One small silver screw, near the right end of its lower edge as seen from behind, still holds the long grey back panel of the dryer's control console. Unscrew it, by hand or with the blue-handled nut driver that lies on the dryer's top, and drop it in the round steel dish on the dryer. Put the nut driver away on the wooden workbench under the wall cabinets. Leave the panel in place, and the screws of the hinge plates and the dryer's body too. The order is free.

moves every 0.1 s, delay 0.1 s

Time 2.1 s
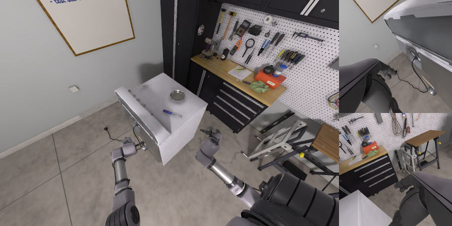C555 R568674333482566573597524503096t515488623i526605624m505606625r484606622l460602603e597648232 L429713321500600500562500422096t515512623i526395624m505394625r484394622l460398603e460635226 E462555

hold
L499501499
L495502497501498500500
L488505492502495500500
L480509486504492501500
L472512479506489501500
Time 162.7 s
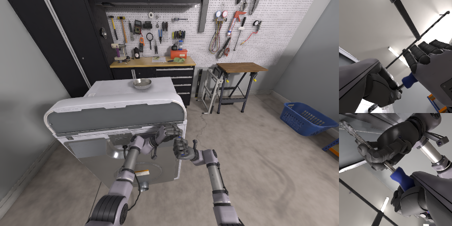C540 R512605325487402487401514494000t525566603i522542565m505538566r489533563l474533559e554643250 L514621348598503518497600500000t514456624i521450626m505455623r489450622l470446609e450626266 E500540

R482509498516503442500t504522475i500499495m500505498r500503495l500502494
R484512499516503443500t504522473i500500494l500502494
R487516501516503443500t504522472i500501494m500503495l499502495
R491518503515503445500
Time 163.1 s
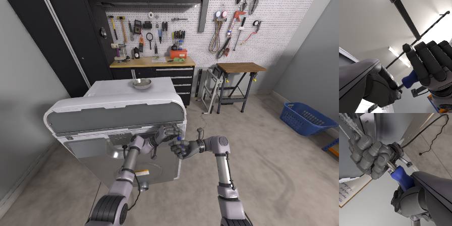C540 R501612323424440473439579498000t525566602i522542565m505540567r489531559l474533555e557640254 L513621348598503518497600500000t514456624i521450625m505455623r489450622l470446609e450626267 E500540

R496510504513503463500
R499502504510502481500
hold
R501498503
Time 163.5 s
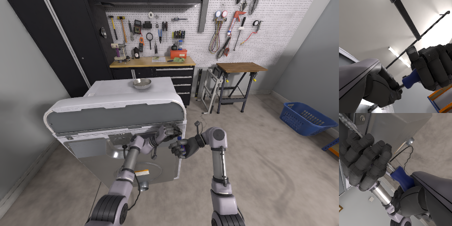C540 R499617323407475473474596503000t525566602i522541564m505539567r489531559l474533554e550636258 L514621348598502519498600500000t514456624i521450625m505455623r489450622l471446609e450626267 E500540

Rt501510492i500500498m500502496r499506502l499505501
Rt495475515i500500496m500503494r499507504l499506502
Rt495472513i500500494m500502493l499506502
Rt494463514i500501493m500502492r499507504l499506502
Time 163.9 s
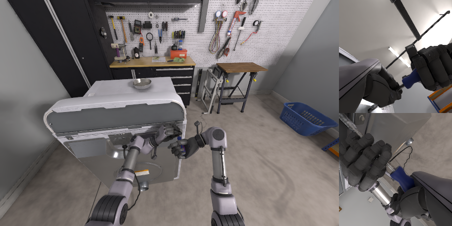C540 R499618323407476472474597503000t523554611i521540565m505539567r489531561l474535556e549636258 L514621348598502519497600500000t514456624i521450625m505455623r489450622l471446609e450626267 E500540

Rt493457510m500502492r499508503l499505500
Rt495468506i500503496m500502492r499508503l499504498
Rt498484502i500504498m500502493r500505499l499503496
R501497504509500498500t500499499i500505499r500502495l499502494
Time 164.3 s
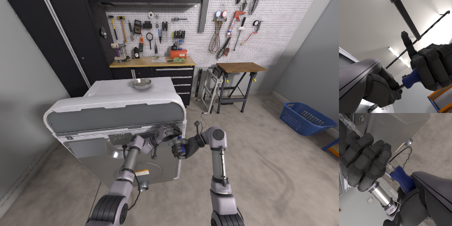C540 R499618323407477473475597503014t515509623i521539564m505537566r489536568l473536557e549636258 L514621348598502519497600500000t514456624i521450625m505455623r489450622l471446609e450626267 E500540

Ri501505500m500503495l500502494
hold
hold
hold
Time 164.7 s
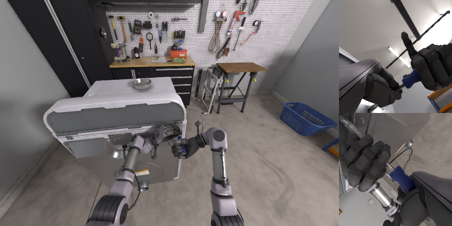C540 R499618323406477474475597505014t516511622i522541566m505537566r489536567l474534554e549636258 L514621348598502519497600500000t514456624i521450626m505455623r489451622l471446609e450626267 E500540

R502492507503506509500
R504486511499514522500
R509483512495514536500
R514481511492510547500
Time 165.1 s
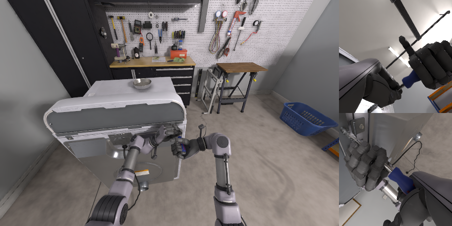C540 R500613325411456489455589504015t516511622i522543567m505538565r489537565l474534552e552641253 L514621348598502519497600500000t514456624i521450626m505455623r489451622l471447609e450626267 E500540

R519483510492505552500t500501501i500498494m500503498l499503504
R522487509494502554500i500498492m500504497r500502497
R523492508494502554500i500499492r500502497l499504504
R525497509494502556500i500500491m500502493l499504503
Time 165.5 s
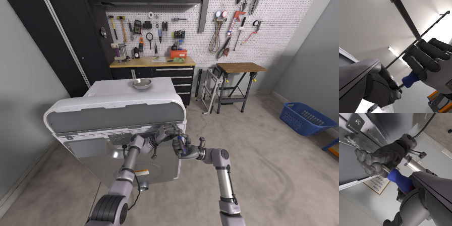C540 R509605328464407504407536499016t516511623i522543568m505542567r489539565l473536555e558648244 L514621348598503518497600500000t514456624i521450626m505455623r489451622l470446609e450625267 E500540

R525502509494501555500m500500492r500501497
R524506509494501551500i500500491m500498492r500501497l500499499
R515506507496501533500
R507505506499501514500i500501497m500496497r500501497l501496497
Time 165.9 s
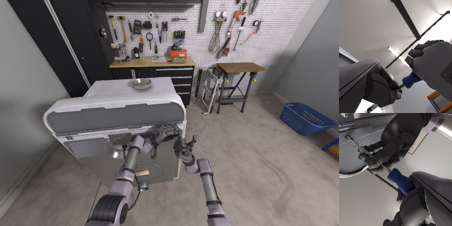C540 R521605330536408515407464501015t516512623i522542565m505542566r489540564l473539558e548648243 L514621348598503518497600500000t514456624i521450626m505455623r489451622l470446609e450626267 E500540

Ri500501496m500496497r500502497l501496496
Ri500502495l501496496
Rt500499502i500501494m500498496r500496494l500498495
Rt502515501i500500492m500501495l500500494
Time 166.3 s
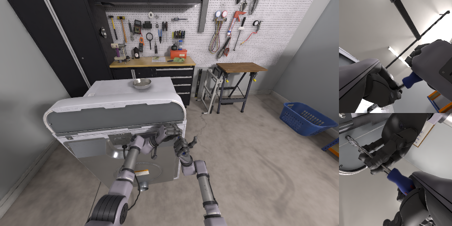C540 R522605330541410516409458501014t516512623i522543566m505538565r489541564l474534555e546648243 L514621348598503518497600500000t514456624i521450626m505455623r489451622l470445609e450625267 E500540

Rt504530499m500503495l499502495
Rt505537494i500500492r500498492l499503497
Rt506538485i500500491m500504496r500499492l499504499
Rt506537478r500501491l499505501
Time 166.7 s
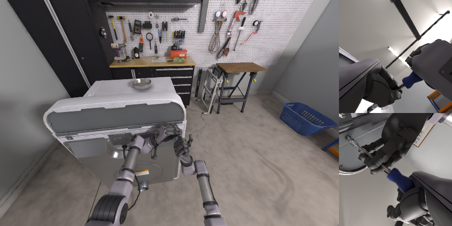C540 R522605330541410516409459501000t520543621i522543565m505539564r489538562l473535553e546648242 L514621348598503518497600500000t514456624i521450626m505455623r489451622l470445609e450625267 E500540

Rt506533477m500504497r500501490l499505501
Rt505529477l499504501
Rt505527478r500501490l500502500
Rt505527478i500499493m500501496l500500498
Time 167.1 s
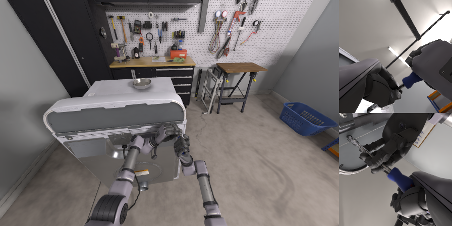C540 R522605330541410516409459502000t524563610i522544565m505542565r489538562l473538556e546648242 L514621348598503518497600500000t514456624i521450626m505455623r489451622l470445609e450625267 E500540

Rt505526477i500498493m500499495l500498497
hold
hold
R494498500513502487500
R488495496524504473500
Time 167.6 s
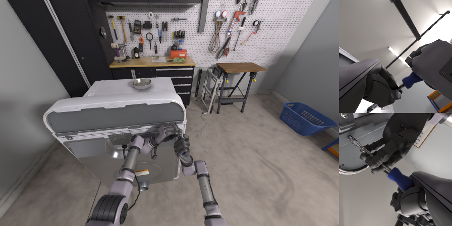C540 R522606330541410516409459503000t524563609i522544565m505541564r489538562l473537554e546648242 L514621348598503519497600500000t514456624i521450626m505455623r489451622l470445609e450625267 E500540

R484494495527502461500
R481493495525499452500i500497498m500499499r500499496l500500499 Ll500503499
R479496497523498447500i500496497r500500492l500500499 Lt508458473
R478502498520497445500i500495496r500500490
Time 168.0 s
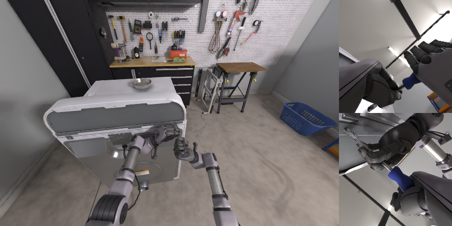C540 R514605326492401493400508498000t525564608i522544565m505540566r489538565l473537555e555645247 L514621348598503519497600500000t514457624i521450625m505455623r489450622l470446609e450625267 E500540

R480508500517498445500m500501494r500500490l500499498 Ll500501500
R482512501516499444500t504525477m500502494
R486517502516499444500i500498495l500500498
R488517503516498447500
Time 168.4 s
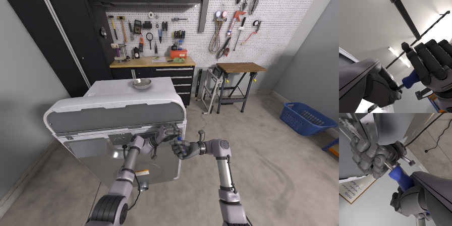C540 R503611323428434478433574499000t525563609i522542566m505537566r489534564l473535554e558641253 L514621348598502519498600500000t514457624i521450625m505455623r489451622l470446609e450626267 E500540

R494510504512499465500i500500496m500506500l500501502
R498501505509499484500i500500494m500508504l500502504
Ri500501493m500508503l500503505
Rt504526477m500507501
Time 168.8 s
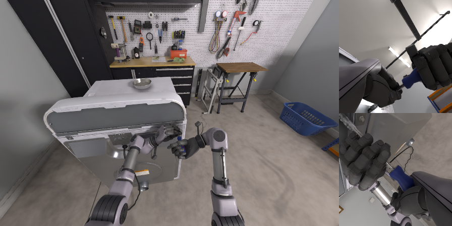C540 R499617323407476474474596504000t525564609i522542566m505538568r489531560l473536554e549636258 L514621348598502518498600500000t514456624i521450625m505455623r489450622l471446609e450625267 E500540

Rt501510494m500504496r499506501
Rt495469515m500501492r499507503l500502499
Rt495467513m500500491r499507503l500501496
Rt495464509i500501492r499507503l500500493
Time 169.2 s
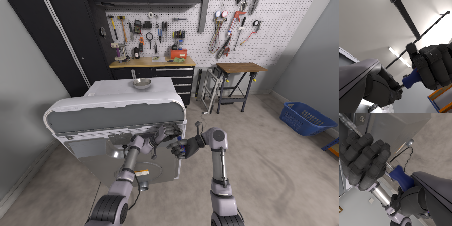C540 R499618323407476473474597504000t523556615i522541565m505542569r489531561l473537557e549636258 L514621348598502518497600500000t514457624i521450625m505455623r489450622l471446609e450626267 E500540

Rt495463503r499508503l500501493
Rt495468500r499507503l500501494
Rt497481499i500503496r500503496
Rt499495498i500504497l499503499
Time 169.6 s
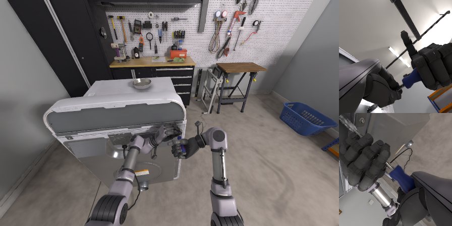C540 R499618323406478475476597505016t516509624i521539564m505540567r489536568l473535552e549637257 L514621348598502519498600500000t514456624i521450625m505455623r489451622l471446609e450626267 E500540

Rt500502500i500505499l499505503
Ri501505500
hold
hold
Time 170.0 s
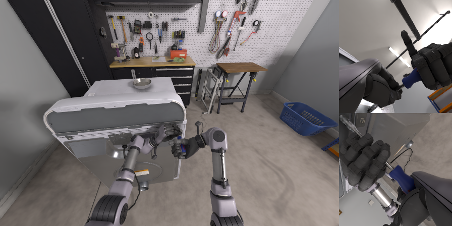C540 R499618323406478475476597506021t515504623i522541566m505540567r489536568l473537553e549637257 L514621348598502519498600500000t514456624i521450626m505455623r489451622l471446609e450626267 E500540

Ri500500497l501498501
R500497505505498500500i500501494l501496500
R502493509502505510500i500501492l501495499
R504488513497512522500i500501492l501496500
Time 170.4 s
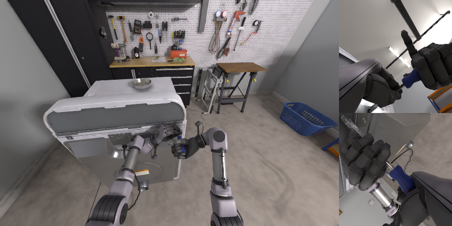C540 R499617323406477475475597507020t515505624i522541566m505539568r489536568l473537554e549637257 L514621348598502519498600500000t514456624i521450626m505455623r489451622l471446609e450626267 E500540

R508484514492513536500l501497502
R513482513490509547500l500500504
R519485510491504553500r500502498l499504503
R522488509492501554500i500502498l499504499 Ll500502499
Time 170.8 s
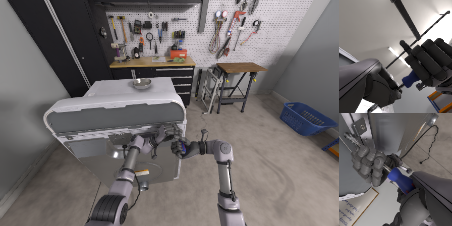C540 R502609327425434497434575504020t515505624i521540565m505540565r489537565l474533555e556646247 L514621348598503518497600500000t515456624i521449626m505455623r489451622l470446609e450626267 E500540

R524492509493500556500i500503497l499504498
R525497509493500556500r500501497l499503496
R526503509493500555500i500501493r500502497l499503496 Ll500501500
R524507509494501551500i500500492l500501495 Ll500501500
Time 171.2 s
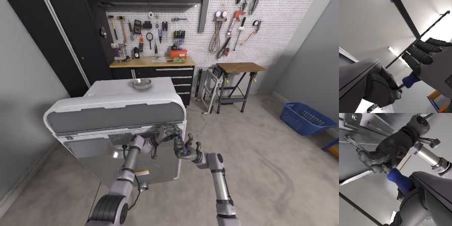C540 R514604329493401508400507499024t515505624i522544566m505543565r489540564l473537555e554649242 L514621348598503518497600500000t515456624i521450626m505455623r489451622l470446609e450625267 E500540

R516506508497501534500i500500492r500502498l500499495
Ri500499492r500502498l500498495
R503502506 L488497503500500500500
R502502506503501500500
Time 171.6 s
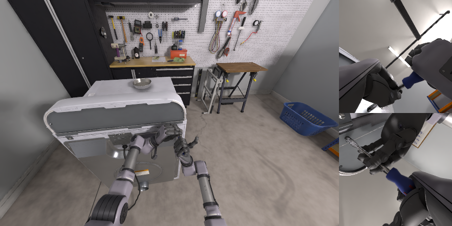C540 R522605330541410517409459502023t515505624i522543566m505543565r488542563l473537553e546648242 L514621348598503518497600500000t514456624i521450626m505455623r489450622l470445609e450625267 E500540

hold
Rt500500501i500499498m500496498r500495496l500500505
Rt502516501i500498497m500494497r501493497l500500507
Rt504533500i500498495m500493496r501493497l500499508
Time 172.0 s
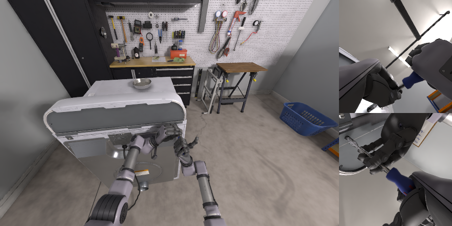C540 R522606330542411517409458502023t515505624i522543566m505542565r489541563l473536552e545648242 L514621348598503518497600500000t514456624i521450626m505455623r489450622l470445609e450625267 E500540

Rt505537497i500498493m500495495r500495494l500500507
Rt506538491i500498492m500499495r500499492l500500501
Rt506538484i500499492m500504496r500501490l500500496
Rt506536480i500499492m500505500l500500494
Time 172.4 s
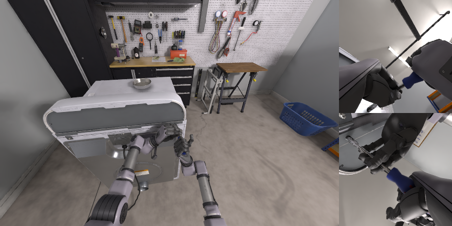C540 R522606330541410516409458502000t520538623i522542565m505535564r489535562l473536560e545648242 L514621348598503518497600500000t514456624i521450626m505455623r489451622l470445609e450625267 E500540

Rt506534477m500507502r500502491
Rt505531475i500499492m500507502
Rt504529475m500506500r500502492l500501499
Rt504527476m500502498l500501498
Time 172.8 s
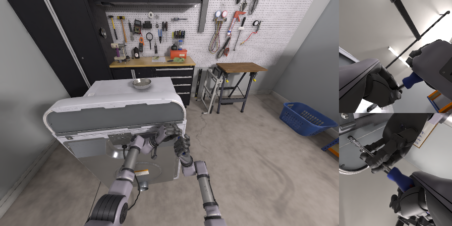C540 R523606330541410516409459503000t524560611i522543565m505543566r489536561l473536555e546649242 L514621348598503518497600500000t514456624i521450626m505455623r489451622l470445609e450625267 E500540

hold
Ri500498499m500493498r500503497l500499500
R498500505505499498500i500497498m500492497r500504497l500499502
R494498500514501487500i500495497m500492496r500503496
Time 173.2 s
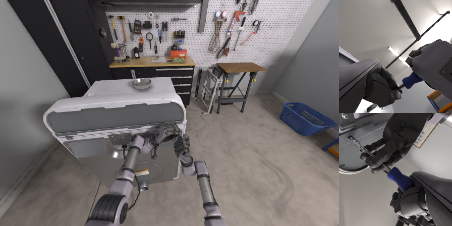C540 R523606330541410516409459503000t525563607i522544565m505541565r489537562l473536554e546649242 L514621348598503518497600500000t514456624i521450626m505455623r489451622l470445609e450625267 E500540

R489495496523503474500i500494496m500494495r500502494l500499502
R486495496526502465500m500498495r500501491l500500501
R484495497524501460500t504524479i499493497m500504496l500500499
R483496499520500457500
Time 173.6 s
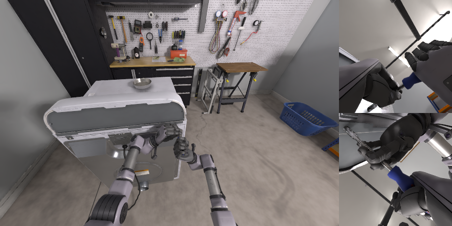C540 R516605326505400495400495498000t525564607i522543565m505534563r489538565l473535557e552646247 L514622348598503518497600500000t514457624i521450625m505455623r489450622l470445609e450625267 E500540

R483498500517500456500i500499497m500507502r500500491l500501497
R484502501516500456500t504525477i500499494m500508503r500500489l499502495
R484505501516499456500m500508503l499502495
R485509501515499455500i500500494m500506501l499502495
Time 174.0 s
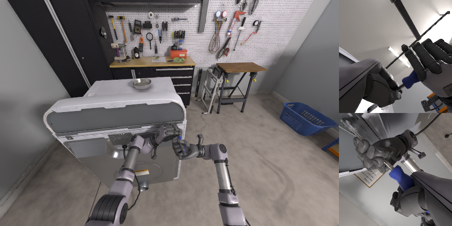C540 R506607324449416482415552497000t525564608i522542565m505540568r489535565l473536554e558643250 L514621348598502518497600500000t514456624i521450626m505455623r489450622l470445609e450625267 E500540

R488511503514500457500i500500493m500504497r500502491l499503496
R493506504512500471500t504525476i500501493m500501492l499503498
R497501504510499485500
Ri500500497m500495494l500499503
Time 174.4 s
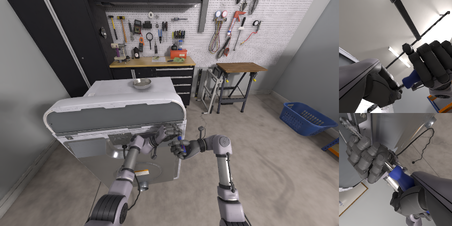C540 R501612323419446478445583501000t526564608i522542565m505544568r489533564l473537552e556641253 L514621348598502518498600500000t514456624i521450625m505455623r489450622l470445609e450625267 E500540

Ri500500495m500495494r500502491l500498506
Rt501511493i500500493m500495493r500503496l500499506
Rt496470515i500501493m500497492l500499506
R499498504t496469513m500501490r500503495l500498504
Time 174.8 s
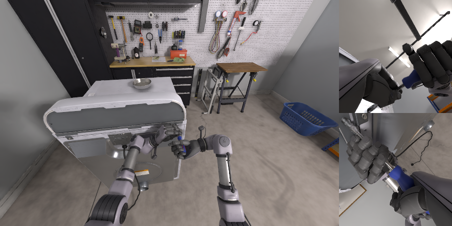C540 R501613323417448477446584503000t525561610i521541566m505537567r489533565l473537556e556640254 L514621348598502518497600500000t514456624i521450625m505455623r489451622l470445609e450625267 E500540

Rt495464510i500501491m500501490r500502493l501498501
Rt495460505i500501493m500502492r500502492l500498497
Rt496467501i500502494m500503494l500501492
Rt498482499i500503496m500504496l500501492
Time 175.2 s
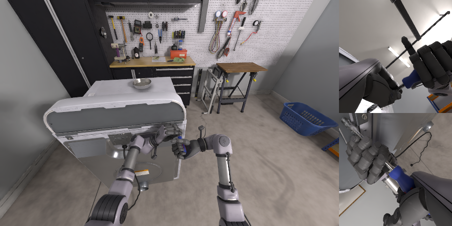C540 R501613323417449477447585503009t519514625i521538564m505536565r489532564l474534558e555640254 L514621348598503518497600500000t514456624i521450625m505455623r489451622l470445609e450625267 E500540

Rt500497499i500504498m500504498l500501493
Rt500503500i500505499m500505499l499503495
hold
hold
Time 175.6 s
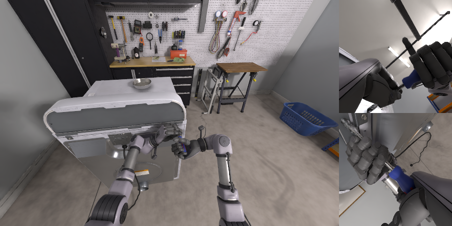C540 R501613323417449478448585502019t518505623i521540566m505538567r489532564l474534552e555640254 L514621348598503518497600500000t514456624i521450625m505455623r489451622l470445609e450625267 E500540

R502493508501504510500
R505488512494511522500
R510487513491512532500 L488499503
R514488512491508538500t500501500i500501495m500502495l500502505
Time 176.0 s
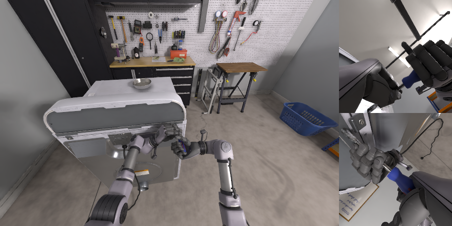C540 R503609326428431493431572501019t518506623i522541567m505540567r489533563l473535550e557644249 L514621348598503518497600500000t514456624i521450626m505455623r489451622l470445609e450625267 E500540

R517491510493504542500i500501492m500502492r500502494
R519494509495502543500i500500491m500501491l500501506
R520497509496501544500i500500491m500501491r500502494l500503505
R520500508496501544500m500501491
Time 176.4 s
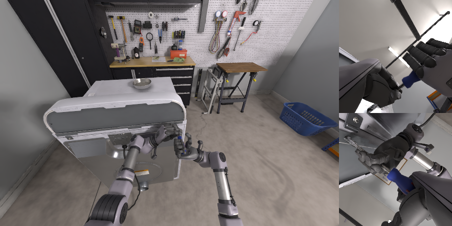C540 R512604328480402507402520500019t518507623i522541566m505541565r489534562l473536556e557649242 L514621348598503518497600500000t514456624i521449626m505455623r489451622l470445609e450625267 E500540

R520504508496501544500i500500491l500502501
R519507508496501541500i500500498m500500499l500498496
R513506507498501527500i500500498m500500501
R506505506m500500502r500501494
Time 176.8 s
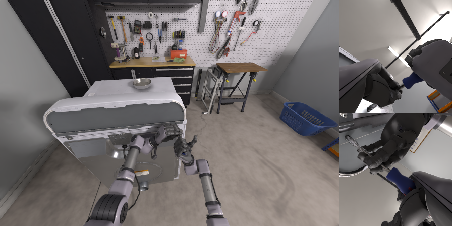C540 R521605330538409515407462502020t518507623i522543565m505541564r489535561l473537556e547649242 L514622348598503518497600500000t514456624i521450626m505455623r489451622l470444609e450625267 E500540

R503503506502500501500i500499496
Ri500499494m500499499r500502493
Ri500499492m500499497l500500498
R501502505t499497501m500499496r500504497l500501498
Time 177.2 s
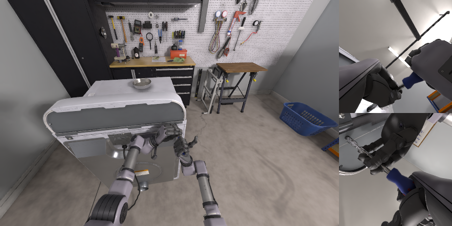C540 R522605330541410516409458501019t518507623i522542566m505540565r489535561l473536555e545648242 L514622348598503518497600500000t514456624i521450626m505455623r489451622l470444609e450625267 E500540

Rt501512501i500500492m500500496
Rt504530499i500501491m500500495
Rt505537497m500501496r500503495
Rt505538491i500501492r500502493
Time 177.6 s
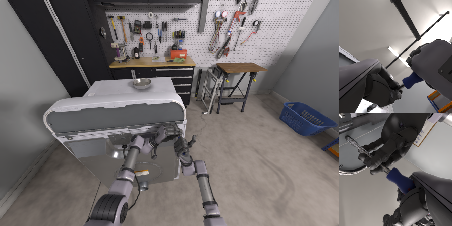C540 R522605330542411516409458501000t520526624i522541565m505540564r489537562l473536554e545648242 L514622348598503518497600500000t514456624i521450626m505455623r489451622l470444609e450625267 E500540

Rt505538481m500502496r500502492
Rt505536477r500501491
Rt505533474i500502493m500502497l500499499
Rt504529473m500501497r500501491
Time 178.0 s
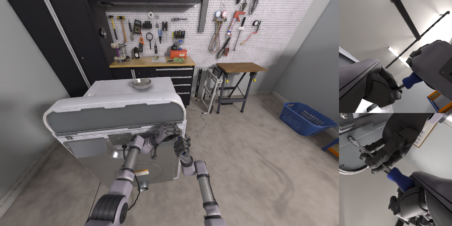C540 R523606330541410516409459503000t525557611i522542564m505541564r489537561l473537554e545648242 L514622348598503518497600500000t514456624i521450626m505455623r489451622l470444609e450625267 E500540

Rt503526475i500502494m500500497
Rm500499497r500501490l500499500
hold
hold
R494497497517502487500
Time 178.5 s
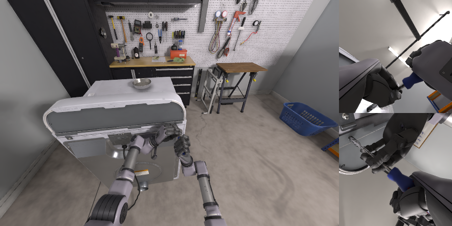C540 R523606330541410516409459503000t526564604i522543564m505541564r489537561l473536554e546649242 L514622348598503518497600500000t514456624i521450626m505455623r489451622l470444609e450625267 E500540

R488494489529505473500
R485494489532502462500
R483494491529500454500i500498499m500500499r500502496l500501500 Ll500503499
R482497494524499449500t502521479i500497498m500501498l500502499 Ll500503499
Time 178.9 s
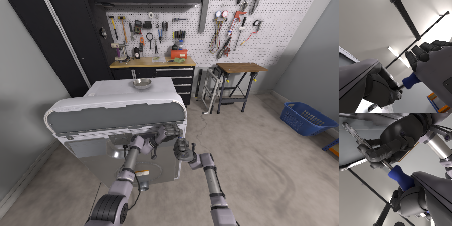C540 R515605325503401489400497497000t527565603i522543565m505540566r489535564l473535555e552645248 L514622348598503518497600500000t514456624i521450625m505455623r489450622l470444609e450625267 E500540

R481502496519500446500t502522477i500496496m500502495r500502493l499503498
R482508498516501445500t502522475i500498494m500502493r500500490 Ll500501500
R483510501517501445500t503523475i500500493m500502493l500501498
R486513502516501446500i500501492m500502493r500501492l500499499
